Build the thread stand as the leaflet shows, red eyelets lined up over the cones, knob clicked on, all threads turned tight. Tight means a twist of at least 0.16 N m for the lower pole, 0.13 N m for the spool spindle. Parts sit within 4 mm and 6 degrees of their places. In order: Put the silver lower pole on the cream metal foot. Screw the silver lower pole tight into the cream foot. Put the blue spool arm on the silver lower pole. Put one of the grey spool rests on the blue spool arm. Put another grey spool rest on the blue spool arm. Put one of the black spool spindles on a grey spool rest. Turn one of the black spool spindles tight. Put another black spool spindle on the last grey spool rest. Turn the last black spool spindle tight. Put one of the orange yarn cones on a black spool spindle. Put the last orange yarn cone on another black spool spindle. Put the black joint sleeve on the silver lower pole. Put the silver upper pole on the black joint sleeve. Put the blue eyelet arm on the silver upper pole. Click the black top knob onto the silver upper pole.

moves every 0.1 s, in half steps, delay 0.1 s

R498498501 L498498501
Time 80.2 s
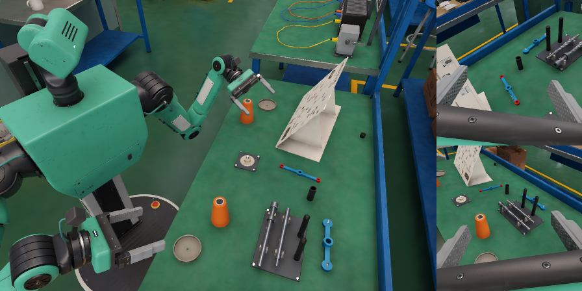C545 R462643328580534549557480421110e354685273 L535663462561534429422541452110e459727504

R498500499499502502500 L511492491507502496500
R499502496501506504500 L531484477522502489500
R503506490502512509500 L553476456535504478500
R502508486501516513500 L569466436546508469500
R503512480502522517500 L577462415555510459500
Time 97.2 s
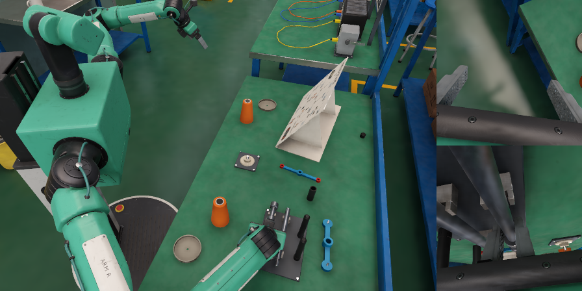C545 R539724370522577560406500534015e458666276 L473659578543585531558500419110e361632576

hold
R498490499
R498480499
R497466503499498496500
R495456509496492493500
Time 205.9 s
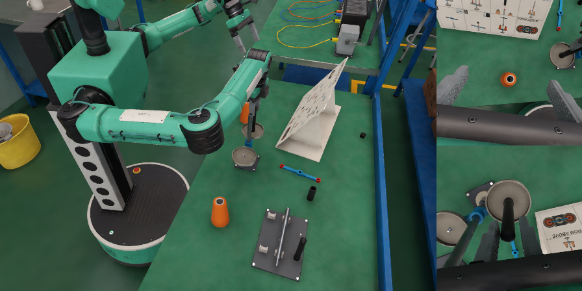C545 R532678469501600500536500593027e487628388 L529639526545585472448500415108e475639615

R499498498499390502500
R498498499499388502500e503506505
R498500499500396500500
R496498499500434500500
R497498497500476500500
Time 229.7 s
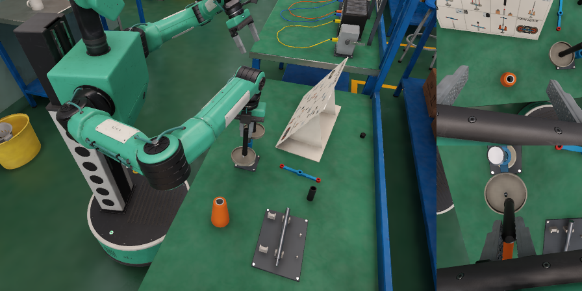C545 R521672431500600500598500478017e467620355 L529639526545585472448500415108e475639615

R496504507
R496504507
R496504507
R496504507
R496506505
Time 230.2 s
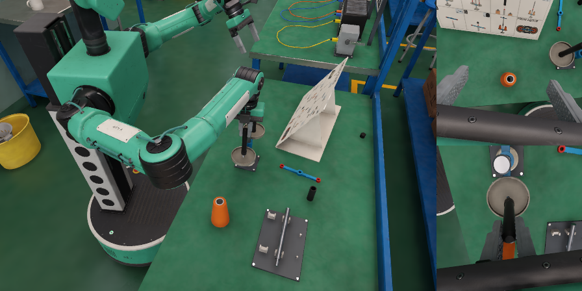C545 R520674433500600500598500478017e468620356 L529639526545585472448500415108e475639615

R497508503
R496508501
R496508499
R499508498
R499508498
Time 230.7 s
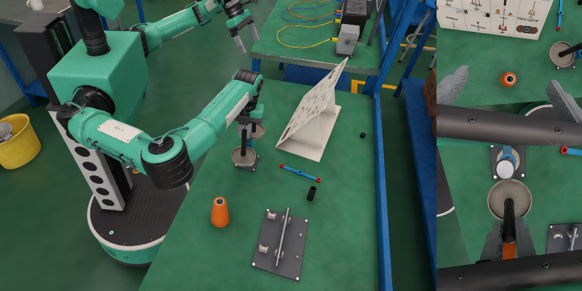C545 R520676434500600500598500478017e469621356 L529639526545585472448500415108e475639615

R498508499
R498508499
R498508499
R498508499
R498498499
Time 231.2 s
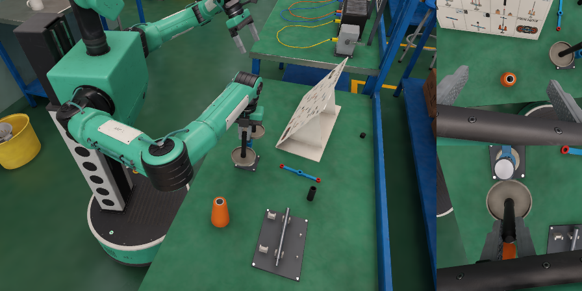C545 R520678433500600500598500478017e469622356 L529639526545585472448500415108e475639615

hold
hold
hold
hold
hold
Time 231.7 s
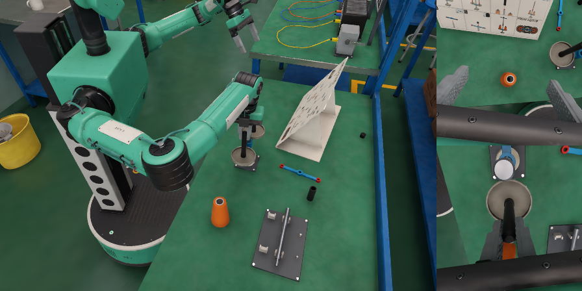C545 R520678434500600500598500478017e469622356 L529639526545585472448500415108e475639615

R498500499500542500507
R498500499500584500500
R498498499500602500500
R498498499501602498500e499486504
R498500499499602498500
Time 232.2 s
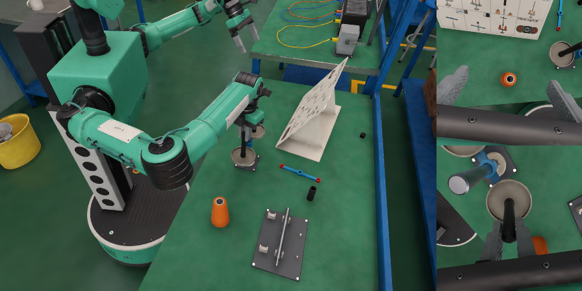C545 R520678434500600500562500421017e468620356 L529639526545585472448500415108e475639615

R498498499501602498500
R498498499500602500500e499486504
R498500499500604500500
R498498499501604498500
R498498499501602498500
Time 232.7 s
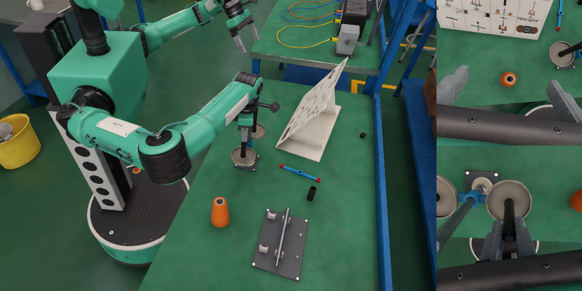C545 R520678433500600500470500405017e468617357 L529639526545585472448500415108e475639615

R500498500500602500500e500482508
R498498501500604500500
R498500501499604498500
R498500499501602498500
R500500500500602500500
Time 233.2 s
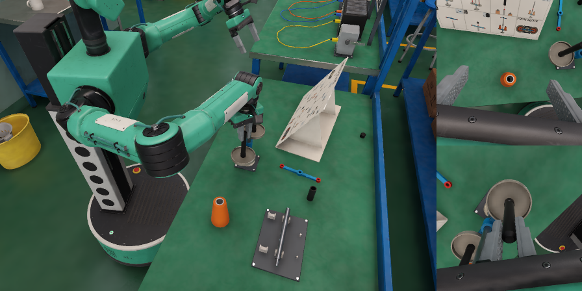C545 R520678433500600500405500470017e467612358 L529639526545585472448500415108e475639615

R500500500500596500500e499478510
R498500499501560498500
R498500501501522498500
hold
hold
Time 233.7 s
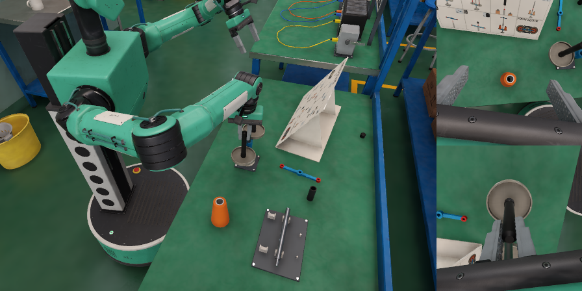C545 R520678433500600500401500516017e466609359 L529639526545585472448500415108e475639615

R498498499
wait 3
R498498499500500500510
hold
R498498499500498500500
R498500499500464500500
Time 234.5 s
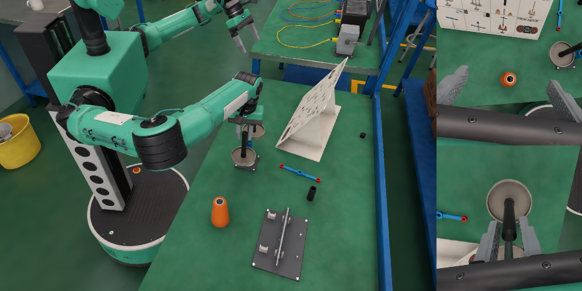C545 R520678433500600500401500515027e466609359 L529639526545585472448500415108e475639615

R498500499500424500500
R498500499500402500500
R498500499500396500500
R498500499500396500500
R498498499500396500500e504514499
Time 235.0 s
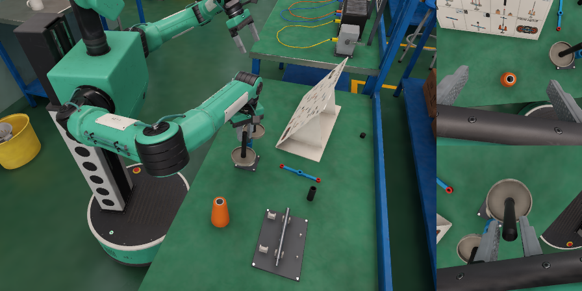C545 R520678434500600500418500443027e467614358 L529639526545585472448500415108e475639615

R498498499500396500500
R498496499500396500500
R498498499499396502500
R498500499499396502500
R498500499502396501500e502512499
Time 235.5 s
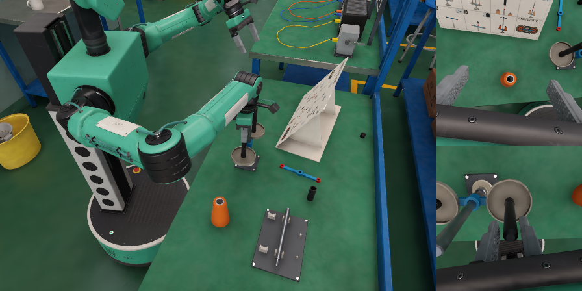C545 R520678434500600500501500400027e468618357 L529639526545585472448500415108e475639615

R498498499502396501500
R498498499500396500500
R498498499500396500500
R499498498500396500500
R499498498500396500500e502512499
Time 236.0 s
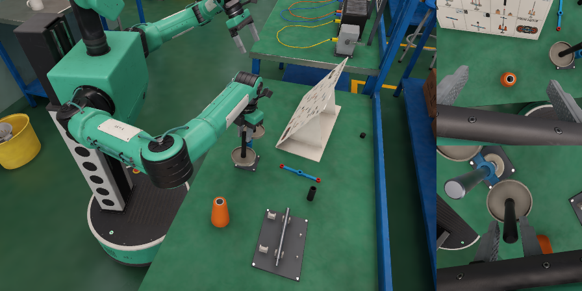C545 R520678434500600500583500445027e469622356 L529639526545585472448500415108e475639615

R498500499500396500500
R498498501500396500500
R496498499499396502500
R499498498499396502500e504512501
R498498499502396501500
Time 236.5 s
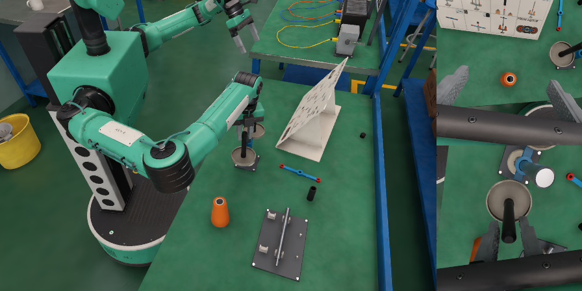C545 R520678434500600500593500538027e469625356 L529639526545585472448500415108e475639615

R498498499502396501500
R498500499500396500500e502508501
R498500499500396500500
R496498499500396500500
R499498498500396500500
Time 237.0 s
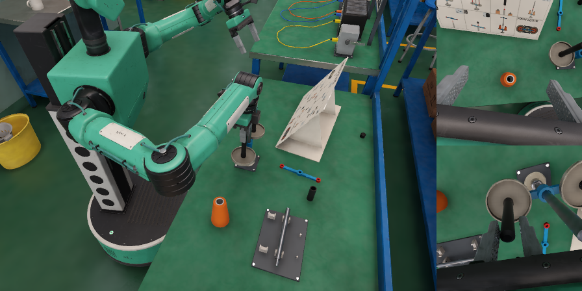C545 R520678434500600501521499598027e469628356 L529639526545585472448500415108e475639615

R498498499500396500500
R498500499500398500500e503506503
R498498499500430500500
R498496499498472499500
hold
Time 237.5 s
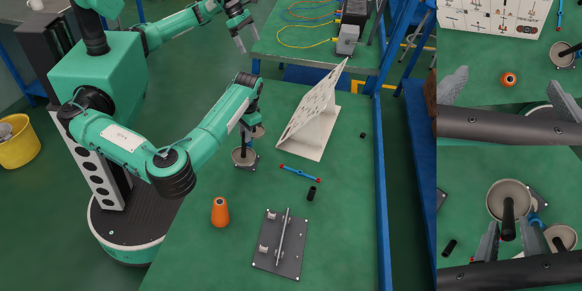C545 R520678434500600501445500583027e470629356 L529639526545585472448500415108e475639615

R498498499500500500500
hold
R499500498500500500487
hold
hold
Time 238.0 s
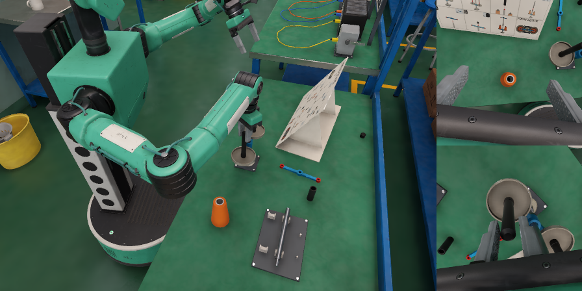C545 R520678434500600500444500583017e470629356 L529639526545585472448500415108e475639615

hold
R498498499500504500500
R498498499500538500500
R498498499501582498500
R496498499501606498500
R498498499501610498500e499490502
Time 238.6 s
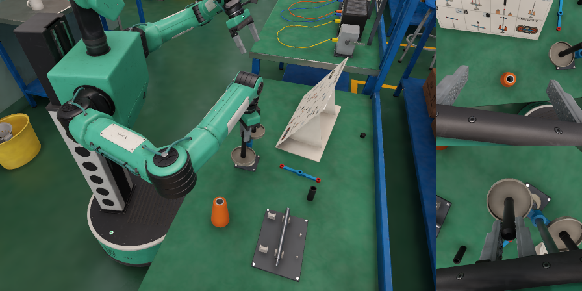C545 R520678434500600500481500598017e470629356 L529639526545585472448500415108e475639615

R498500499500612500500
R498500499500612500500
R498500499501612498500e499488502
R498500501501612498500
R498500501501612498500
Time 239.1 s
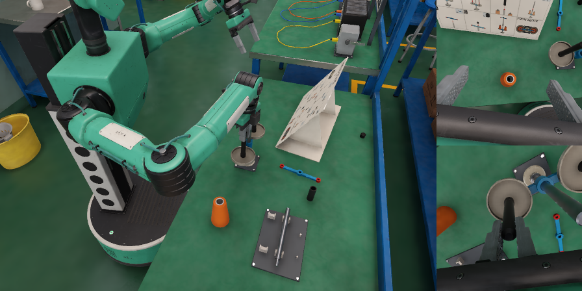C545 R520678433500600500575500566017e469625356 L529639526545585472448500415108e475639615

R499500502500612500500
R499500502500612500500e501488504
R499500502499612498500
R499500502499612498500
R499500502501612498500e499486504
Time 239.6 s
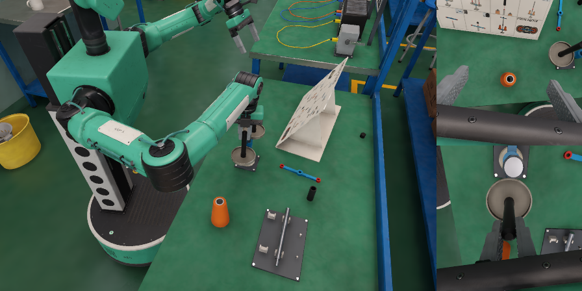C545 R520678433500600500595500467017e469622356 L529639526545585472448500415108e475639615

R499502502501612498500
R499500502501610498500
R498500501501586498500
R498500501500558500500
R498500501500542500500
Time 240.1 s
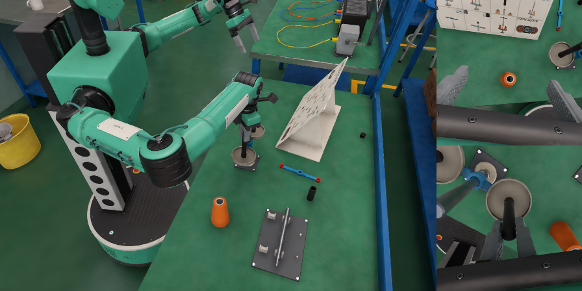C545 R520678433500600500532500405017e468619357 L529639526545585472448500415108e475639615

R498500501500536500500e501492504
R498500501500536500500
R499500502500538500500
R500500500501562498500
R498500499501592498500
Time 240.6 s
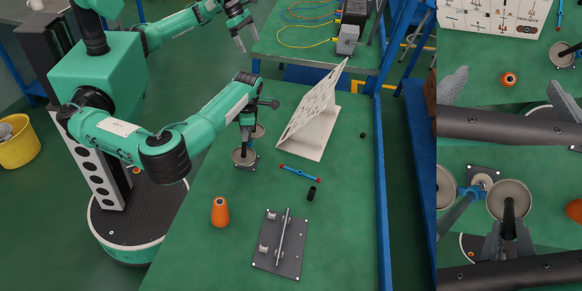C545 R520678434500600500494500400017e468617357 L529639526545585472448500415108e475639615

R498500499501608498500e498482506
R498500499500612500500
R498498499500612500500
R498498499500612500500
R498498499500612500500e499478510
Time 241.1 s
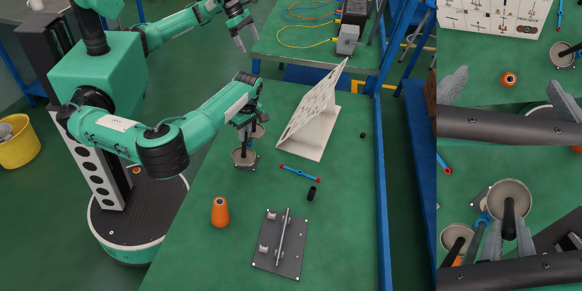C545 R520678434500600500413500452017e467613358 L529639526545585472448500415108e475639615

R498498499500608500500
R498498499500574500500
R499498498500532500500
hold
hold
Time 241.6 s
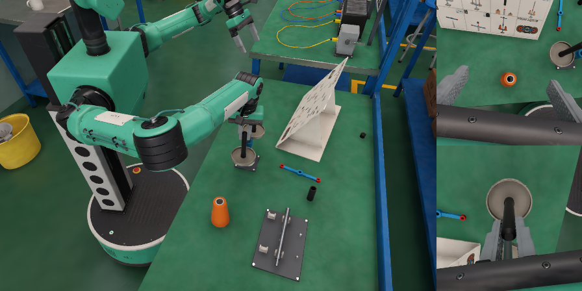C545 R520678434500600501401500515017e466609359 L529639526545585472448500415108e475639615

R496498499498498499510
hold
R498498499500500500500
hold
R498498499500498500500
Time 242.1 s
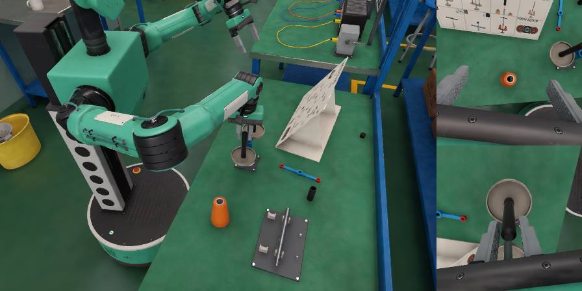C545 R520678434500600500401500514027e466609359 L529639526545585472448500415108e475639615

R496498499500464500500
R498498499500424500500
R499500498500402500500
R498500499502396501500
R496498499502394501500e505518497
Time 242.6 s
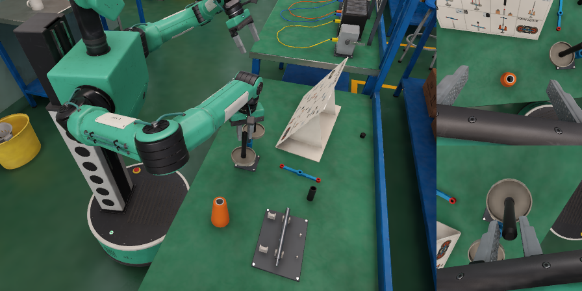C545 R520678434500600500409500459027e467613358 L529639526545585472448500415108e475639615

R498498499500394500500
R498498499500396500500
R498498499500396500500
R499498498500396500500
R498500499500396500500e502512499
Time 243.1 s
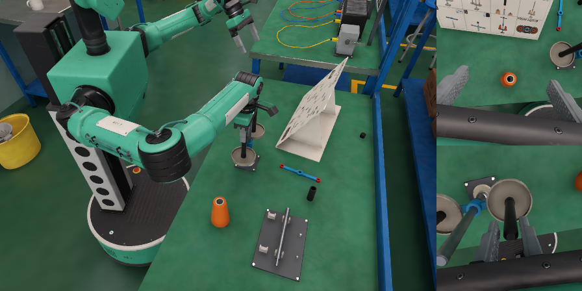C545 R520678434500600500483500401027e468618357 L529639526545585472448500415108e474639615

R498500499500396500500
R498498499502394501500
R498498499502394501500
R498498499500396500500
R498498499500396500500e504510501
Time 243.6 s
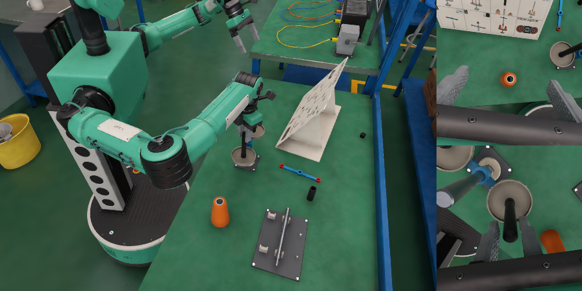C545 R520678434500600500573500431027e469622356 L529639526545585472448500415108e475639615

R498498499500396500500
R498498499500396500500
R498500499500396500500
R498500499500396500500e502508501
R498498499500394500500
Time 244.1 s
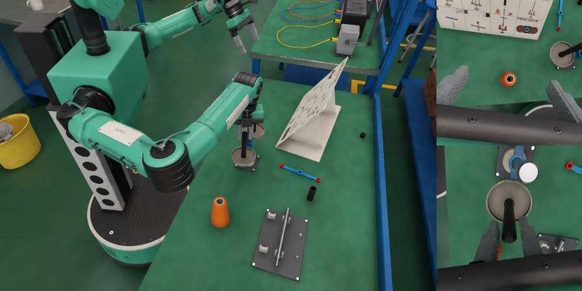C545 R520678434501600500598499522027e469624356 L529639526545585472448500415108e475639615

R496496499499394502500
R498498499499396502500
R498500499500396500500
R498500499500396500500
R499498498500396500500e502506501
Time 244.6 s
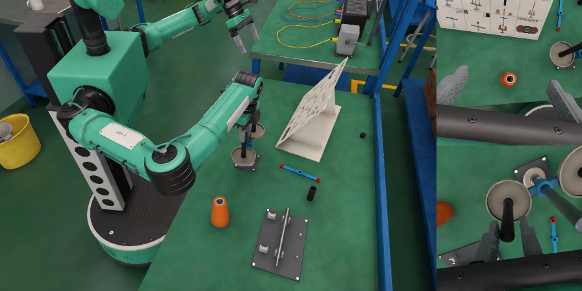C545 R520678434500600500536500593027e470628356 L529639526545585472448500415108e475639615

R498498499500396500500
R496498499500396500500
R498500499499398502500
R499498498500430500500
R498498499500472500500
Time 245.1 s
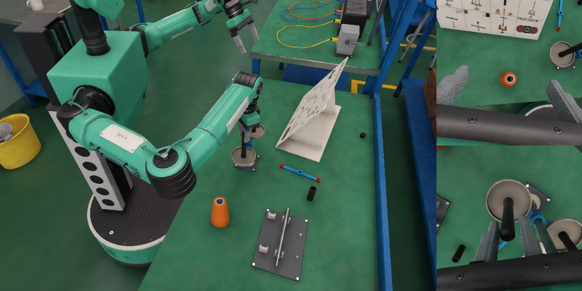C545 R520678434500600500446500584027e470630356 L529639526545585472448500415108e474639615

hold
R498498499500500500500
R498498499
R498498499500500500487
hold
